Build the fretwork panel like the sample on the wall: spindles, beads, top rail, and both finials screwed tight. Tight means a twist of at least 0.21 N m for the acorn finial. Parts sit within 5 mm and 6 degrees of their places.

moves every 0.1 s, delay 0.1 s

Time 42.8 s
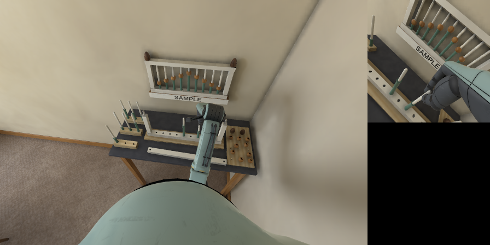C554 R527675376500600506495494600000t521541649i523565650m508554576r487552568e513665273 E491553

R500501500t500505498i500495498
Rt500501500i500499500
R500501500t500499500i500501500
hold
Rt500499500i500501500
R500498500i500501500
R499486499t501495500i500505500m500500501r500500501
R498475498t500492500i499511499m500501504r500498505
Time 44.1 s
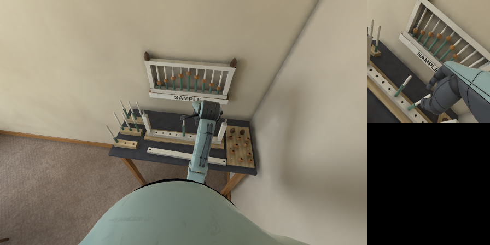C554 R519666370500600506495494600017t520531649i520580650m508553585r487548577e511666272 E491553

R455492472
R453493475
R451494479m500500502
R448495484
R447496489
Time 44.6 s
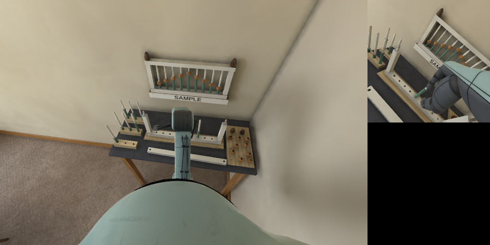C554 R494662355500600507495493600015t520532649i520580650m508553588r487548579e502669263 E491553

R447498496m500500501
R447500503
R447502509
R448503512
R448503512
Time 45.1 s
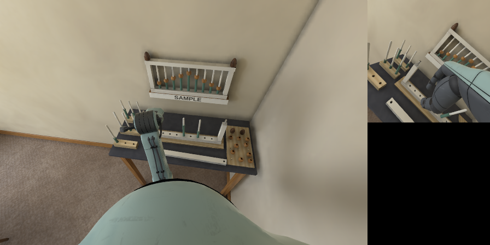C554 R465661354500600506495494600015t520532649i520580650m508553589r487548579e492668265 E491553

R448503512
R448503512
R448504511
R447504510
R447504510
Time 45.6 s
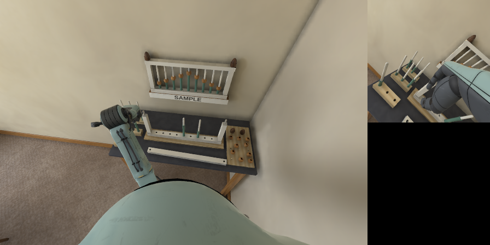C554 R435663360500600506495494600015t520532649i520580650m508553589r487548579e478663273 E491553

R448504510
R448504510
R450504509
R455505508
R468509506
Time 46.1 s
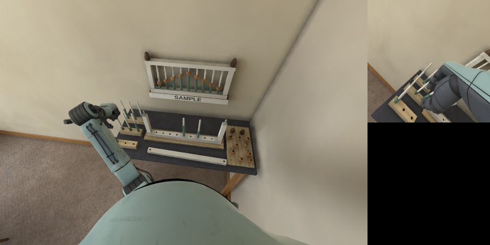C554 R406665365500600506495495600015t520532649i520580650m508553589r487548579e463654279 E491553

R483512504
R494508502
hold
hold
hold
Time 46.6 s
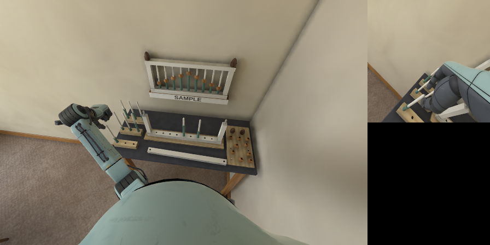C554 R396669367500600506495494600015t520532649i520580650m508553589r487548579e458652280 E491553

R500507501t500502500i500497500
R500515502t500505500i501494500
R501518502t500505500i501494500
R501516501t500505500i501494500
R500512500t500504500i501494500
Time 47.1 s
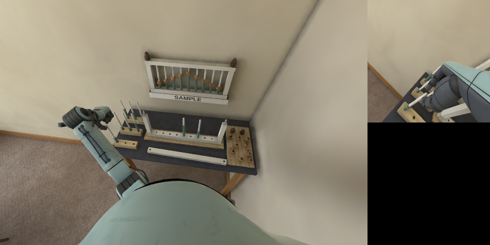C554 R396674367500600506495494600008t520536649i521575650m508553590r487548579e459653279 E491553

R500508500t499504500i500494500
Rt499504500i500494500
Rt500505500i501494500
Rt500501500
Rt501505498i501494497m500500499r500500499
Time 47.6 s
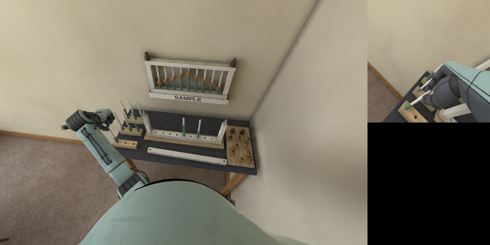C554 R396678368500600506495494600000t519542649i522568651m508553590r487548579e460654278 E491553

Rt501509497i501491496m500500496r500500497
Rt501512496i501490496r500500496
Rm500500496
Rt502510497m500500496r500500497
R500499500m500500496r500500497
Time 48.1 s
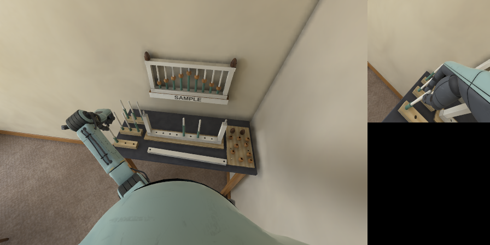C554 R396678368500600506495494600000t519543648i522566650m508553585r487549576e460654278 E491553

R500494500m500500496r500500497
R500487500m500500496r500501497
R500480500
R501477500m500500497r500501497
R503480500
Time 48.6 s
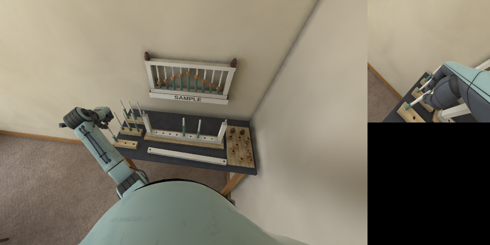C554 R396673368499600506495494600000t519543648i522566650m508553579r487549571e459653279 E491553

R506484501m500501497r500501498
R515491502
R526497502r500502499
R537500500
R545500498
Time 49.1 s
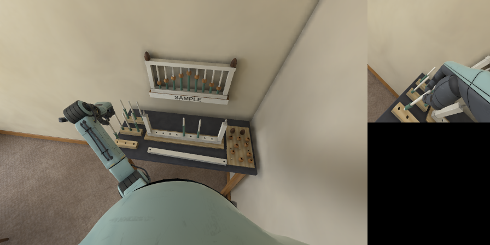C554 R403666368500600506495494600000t519543648i522566650m508554576r487551568e461653280 E491553

R550501497
R553501496
R554500495
R553500494
R553501494
